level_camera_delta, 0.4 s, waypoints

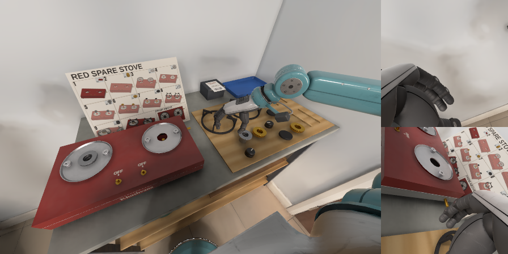R 144 342 330, -1 100 1, -93 -1 37, 63, tips 15 8 124, 24 85 125, 7 86 125. L -651 269 122, 0 100 1, 65 0 -76, 22, tips 15 -28 124, 23 -65 125, 7 -65 125. Base. Head -23 46. Camera 1276, 0 72 70, 100 0 0

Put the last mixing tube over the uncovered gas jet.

R587524521500500499501t500500500i500500500m500500500 L500500500500500500501t500500500i500500500m500500500 B500500500 E501500
